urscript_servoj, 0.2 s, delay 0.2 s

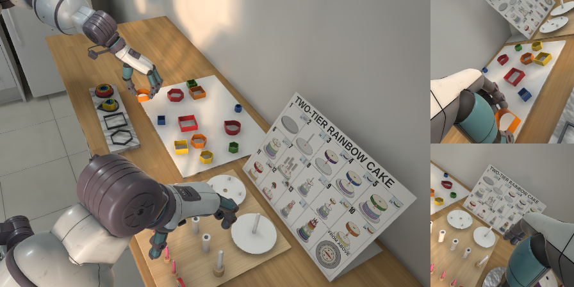R joints 131 100 -59 114 -85 87 -165, 518 -584 1127, 0 0 -100, 100 0 0, 119, tips 21 -14 152, 30 130 154, 6 130 155. L joints 148 51 -106 118 81 -51 35, 711 88 952, 3 -1 -100, -79 62 -3, 41, tips 21 -26 153, 34 -88 154, 8 -88 154. Torso joints 279. Base. Camera 339 -887 1711, 42 58 -70, 84 -54 6
servoj([2.2887, 1.7461, -1.0255, 1.9906, -1.4883, 1.5248, -2.8724]) # right
rq_move(0) # right
set_thumb([0.021, -0.014, 0.152]) # right
set_index([0.030, 0.130, 0.154]) # right
set_middle([0.006, 0.130, 0.155]) # right
servoj([2.5889, 0.8915, -1.8485, 2.0629, 1.4199, -0.8984, 0.6063]) # left
rq_move(166) # left
set_thumb([0.021, -0.026, 0.153]) # left
set_index([0.034, -0.088, 0.154]) # left
set_middle([0.008, -0.088, 0.154]) # left
set_torso([0.279])
set_base([0.000, 0.000, 0.0000])

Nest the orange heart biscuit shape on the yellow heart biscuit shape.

servoj([2.2878, 1.7455, -1.0260, 1.9908, -1.4900, 1.5251, -2.8723]) # right
servoj([2.5252, 1.0473, -1.7745, 2.0907, 1.8556, -0.8979, -0.1691]) # left
rq_move(198) # left
set_thumb([0.022, -0.035, 0.151]) # left
set_index([0.033, -0.084, 0.154]) # left
set_middle([0.009, -0.084, 0.153]) # left
